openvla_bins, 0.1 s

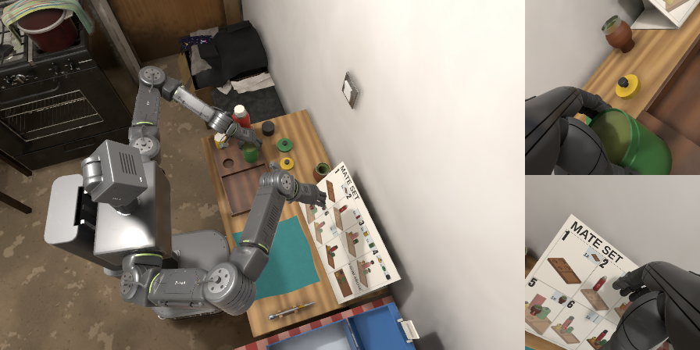R 137 76 1056, 4 45 89, 99 -14 3, 81, tips 13 -10 103, 18 89 104, 3 90 105, -11 90 102, -24 88 86. L -54 -113 1401, 4 45 89, -100 5 3, 55, tips 13 -6 105, 20 -74 105, 5 -74 105, -8 -35 47, -18 -35 43. Base. Camera 1300, -4 -44 -90

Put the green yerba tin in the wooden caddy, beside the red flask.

128 128 128 128 128 128 255 128 128 128 128 128 128 128 128 128 128 128 128 128 128 128 128 128 128 128 128 128 128 128 128 128 128 128 128 128 128 128 128 128 128 128 128 128 128 128 128
